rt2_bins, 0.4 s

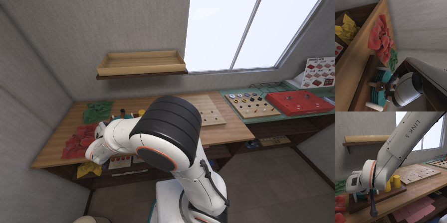R 500 420 968, 68 -37 -63, 49 87 2, 12, tips 22 44 176, 22 90 178, 9 64 89, -14 60 80, -31 59 73. Base. Head -8 45. Camera 21 147 1590, 70 -10 -70, -14 -99 0

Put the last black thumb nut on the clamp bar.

0 126 131 126 128 128 128 255 128 128 128 128 128 128 128 128 128 128 128 128 128 128 128 128 128 128 128 128
